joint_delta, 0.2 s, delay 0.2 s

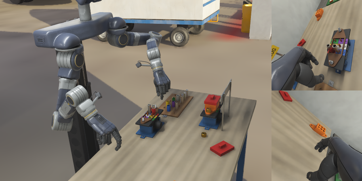R joints 90 25 -51 116 40 -95 -20, 383 -392 1008, 0 0 -100, 100 1 0, 69, tips 15 5 125, 24 88 126, 6 89 126, -10 40 66, -21 39 60. L joints 67 75 -105 126 56 -52 22, 378 125 1000, 1 0 -100, -72 70 -1, 18, tips 15 -24 125, 15 -70 126, 6 -44 74, -10 -40 66, -21 -39 59. Torso joints 667. Base. Camera 992 -1176 1668, -47 79 -40, 87 48 -7

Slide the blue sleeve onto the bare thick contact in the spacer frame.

R500499499499499501499501t500500500i500500500m500500500r500500500l500500500 L648543424429658629240501t500500500i500501500m500500500r500500500l499500500 B500500500
